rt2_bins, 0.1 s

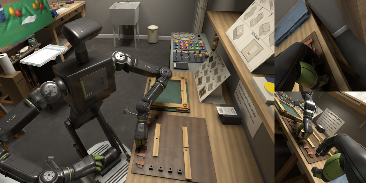R 384 -222 152, 8 50 -86, 14 85 51, 36, tips 15 22 124, 24 72 125, 6 72 125, -10 40 66, -22 39 59. L 361 65 27, 0 0 -100, -60 80 0, 18, tips 15 -24 124, 15 -70 125, 6 -43 75, -10 -40 66, -22 -39 59. Base. Camera 840 -385 926, -57 54 -61, 70 71 -3

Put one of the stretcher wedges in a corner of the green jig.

0 128 128 128 128 128 128 160 128 128 128 128 128 128 128 128 128 128 128 128 128 128 128 128 128 131 128 128 128 207 128 128 128 128 128 128 128 128 128 128 128 128 128 128 128 128 128 128
